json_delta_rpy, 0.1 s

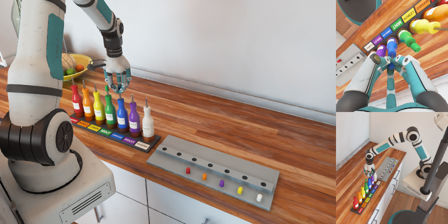R 474 333 228, 0 0 -100, 95 33 0, 9, tips 0 -13 146, 12 -1 145, 5 11 146, -11 7 146, -12 -8 146. Base. Camera -40 -514 774, 56 60 -57, 73 -69 -1

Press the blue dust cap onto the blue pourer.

{"arm": {"position": {"x": -0.3, "y": -0.6, "z": -7.1}, "grip": 0.00, "thumb": {"thumb_x": 0.0, "thumb_y": 2.1, "thumb_z": -0.6}, "index": {"index_x": -0.4, "index_y": -1.0, "index_z": -0.3}, "middle": {"middle_x": 1.1, "middle_y": -0.7, "middle_z": -0.3}, "ring": {"ring_x": 1.8, "ring_y": 0.3, "ring_z": 0.0}, "little": {"little_x": 0.0, "little_y": 1.1, "little_z": -0.8}}}
